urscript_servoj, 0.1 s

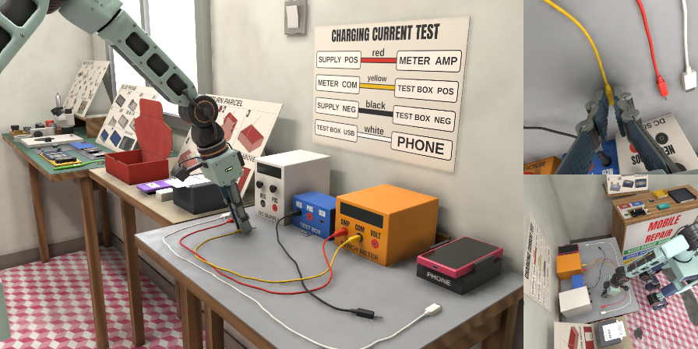R joints -39 44 -31 101 30 24 1, 608 128 775, 34 -5 -94, 13 99 0, 10. Torso joints 257. Base. Camera 47 -700 1152, 58 77 -25, 80 -60 -1
servoj([-0.6836, 0.7635, -0.5328, 1.7651, 0.5161, 0.4112, 0.0252])
rq_move(236)
set_torso([0.257])
set_base([0.000, 0.000, 0.0000])

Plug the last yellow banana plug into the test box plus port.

servoj([-0.6835, 0.7415, -0.5478, 1.7495, 0.4973, 0.4473, 0.0237])
rq_move(244)
